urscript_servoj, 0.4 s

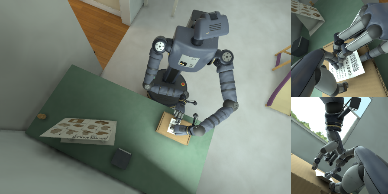R joints 40 7 -86 100 -59 -99 84, 525 35 902, 87 -17 -47, 46 -9 88, 49, tips 16 11 125, 24 75 126, 7 75 126, -10 41 66, -22 39 60. L joints 72 26 -71 76 93 -71 -42, 581 49 876, 0 7 -100, -7 99 7, 40, tips 15 -19 124, 23 -75 125, 7 -74 125, -10 -40 66, -21 -39 59. Torso joints 635. Base. Camera 719 -231 1981, -29 -1 -96, -22 97 5
servoj([0.7034, 0.1262, -1.4927, 1.7446, -1.0332, -1.7243, 1.4577]) # right
rq_move(124) # right
set_thumb([0.016, 0.011, 0.125]) # right
set_index([0.024, 0.075, 0.126]) # right
set_middle([0.007, 0.075, 0.126]) # right
set_ring([-0.010, 0.041, 0.066]) # right
set_little([-0.022, 0.039, 0.060]) # right
servoj([1.2558, 0.4471, -1.2405, 1.3249, 1.6151, -1.2355, -0.7329]) # left
rq_move(148) # left
set_thumb([0.015, -0.019, 0.124]) # left
set_index([0.023, -0.075, 0.125]) # left
set_middle([0.007, -0.074, 0.125]) # left
set_ring([-0.010, -0.040, 0.066]) # left
set_little([-0.021, -0.039, 0.059]) # left
set_torso([0.635])
set_base([0.000, 0.000, 0.0000])

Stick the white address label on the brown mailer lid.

servoj([0.6757, 0.1139, -1.5044, 1.7759, -1.0653, -1.7512, 1.4268]) # right
rq_move(139) # right
set_thumb([0.015, 0.017, 0.125]) # right
set_little([-0.021, 0.039, 0.060]) # right
servoj([1.2516, 0.4373, -1.2503, 1.3061, 1.6074, -1.2365, -0.7384]) # left
rq_move(136) # left
set_index([0.024, -0.081, 0.126]) # left
set_middle([0.007, -0.077, 0.126]) # left
set_ring([-0.010, -0.040, 0.067]) # left
set_little([-0.021, -0.039, 0.060]) # left
set_base([0.000, 0.000, -0.0004])
